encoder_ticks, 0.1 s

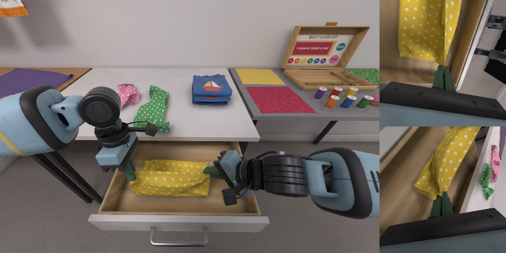R joints 108 49 -89 131 45 -49 -50, 476 -58 772, 44 59 -68, 39 55 73, 2. L joints 122 43 -85 111 101 -92 -22, 451 162 799, -20 -9 -98, -98 2 20, 2. Torso joints 266. Base. Head 0 42. Camera 240 0 1173, 74 0 -67, 0 -100 0
3279,2602,1037,3543,2561,1492,1475,2,3437,2535,1076,3314,3198,1001,1802,2,266,0,0,2048,2048,2526

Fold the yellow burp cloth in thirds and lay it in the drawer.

3281,2583,1033,3511,2571,1479,1473,0,3424,2524,1066,3290,3159,1014,1784,0,266,0,0,2048,2048,2525
